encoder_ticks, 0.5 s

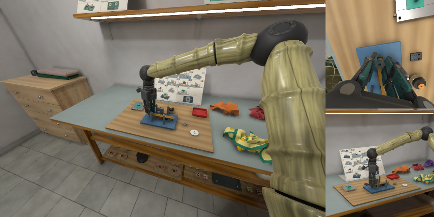R joints 131 21 54 98 -52 -70 17, 728 -1 81, -1 1 -100, 65 -76 -1, 23. Torso joints 395. Base. Head -7 32. Camera 140 -11 465, 84 -10 -54, -12 -99 0
3537,2285,2666,3160,1454,1248,2246,23,395,0,0,2048,1968,2417

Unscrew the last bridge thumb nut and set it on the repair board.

3453,2333,2782,3161,1370,1163,1591,17,397,0,0,2048,1968,2417
